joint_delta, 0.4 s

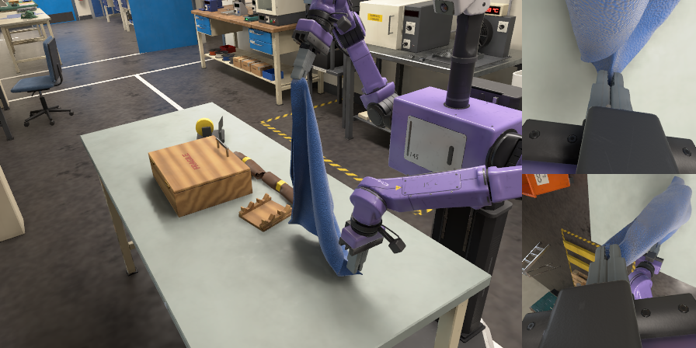R joints 165 25 54 78 -16 -96 145, 505 -124 1353, 56 13 -82, -79 -21 -57, 4. L joints 119 35 57 99 -45 -76 -16, 527 122 935, 7 -14 -99, -100 0 -7, 6. Torso joints 705. Base. Camera 1082 708 1644, -42 -77 -48, -86 51 -8

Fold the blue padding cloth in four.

R438571533499458471382496 L561622521507525440442501 B500500500
